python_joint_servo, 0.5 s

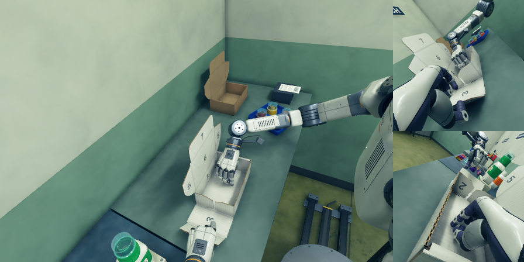R joints 39 27 -53 81 93 -65 -64, 501 -27 795, -7 25 -97, -5 97 25, 0, tips 15 41 119, 23 53 126, 4 46 122, -12 51 121, -27 53 110. L joints 10 60 -27 97 125 -55 -84, 454 241 850, 13 -47 -88, -23 85 -48, 14, tips 17 -27 106, 17 -68 107, 6 -43 74, -10 -40 66, -22 -39 60. Torso joints 702. Base. Camera 283 508 1564, 43 -64 -64, -87 -49 -9
right.servo_j([0.689, 0.469, -0.916, 1.408, 1.618, -1.134, -1.122])
right.gripper.move(0.000)
right.move_thumb(0.015, 0.041, 0.119)
right.move_index(0.023, 0.053, 0.126)
right.move_middle(0.004, 0.046, 0.122)
right.move_ring(-0.012, 0.051, 0.121)
right.move_little(-0.027, 0.053, 0.110)
left.servo_j([0.182, 1.045, -0.468, 1.700, 2.185, -0.953, -1.464])
left.gripper.move(0.014)
left.move_thumb(0.017, -0.027, 0.106)
left.move_index(0.017, -0.068, 0.107)
left.move_middle(0.006, -0.043, 0.074)
left.move_ring(-0.010, -0.040, 0.066)
left.move_little(-0.022, -0.039, 0.060)
torso.move(0.702)
base.move(0.000, 0.000, 0.000)

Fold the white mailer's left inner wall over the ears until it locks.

right.servo_j([0.683, 0.461, -0.922, 1.380, 1.619, -1.139, -1.136])
right.move_thumb(0.019, 0.074, 0.102)
right.move_index(0.020, 0.030, 0.114)
right.move_middle(0.004, 0.041, 0.120)
right.move_ring(-0.012, 0.052, 0.122)
right.move_little(-0.028, 0.053, 0.109)
left.servo_j([0.272, 0.899, -0.533, 1.531, 2.165, -1.141, -1.598])
left.move_thumb(0.017, -0.026, 0.106)
left.move_middle(0.006, -0.043, 0.075)
left.move_ring(-0.010, -0.040, 0.067)
left.move_little(-0.021, -0.039, 0.059)
